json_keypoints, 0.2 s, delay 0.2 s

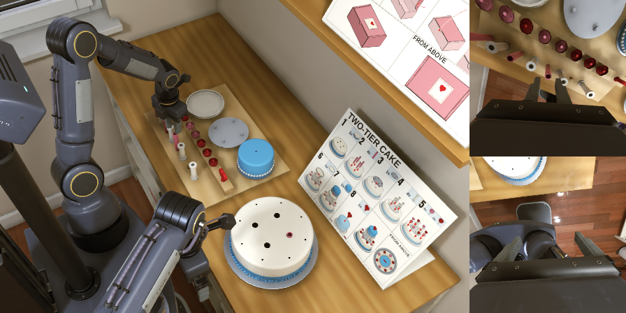R 200 -199 333, 0 0 -100, 0 -100 0, 110. L 381 371 125, 0 0 -100, 38 -92 0, 30. Base. Camera 95 -614 1238, 28 55 -78, 88 -47 -1
{"right": {"points": [199.9, -199.6, 452.6, 200.0, -134.5, 332.7, 200.0, -264.5, 332.6]}, "left": {"points": [380.2, 371.1, 244.9, 390.1, 347.7, 124.9, 371.0, 393.9, 124.8]}, "base": [0.0, 0.0, 0.000]}

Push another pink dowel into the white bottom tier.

{"right": {"points": [200.1, -199.7, 452.6, 200.2, -134.5, 332.8, 200.2, -264.5, 332.5]}, "left": {"points": [381.9, 370.2, 228.0, 392.4, 347.0, 108.1, 373.4, 393.2, 107.9]}}
